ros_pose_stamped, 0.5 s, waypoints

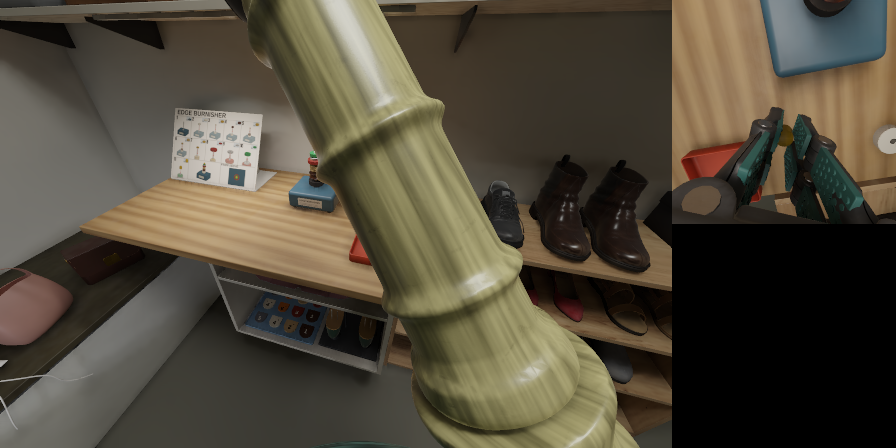R 764 -402 143, 0 0 -100, 33 -94 0, 14. Head -27 36. Camera 128 -39 502, 72 -36 -59, -45 -89 0
pose: {position: {x: 0.7638, y: -0.4015, z: 0.1433}, orientation: {x: -0.986, y: -0.168, z: -0.001, w: 0.000}}
gripper: {position: 0.0136}
head: {pan: -0.465, tilt: 0.629}

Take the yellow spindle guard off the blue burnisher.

pose: {position: {x: 0.7478, y: -0.4074, z: 0.0379}, orientation: {x: -0.989, y: -0.148, z: 0.000, w: 0.000}}
gripper: {position: 0.0004}
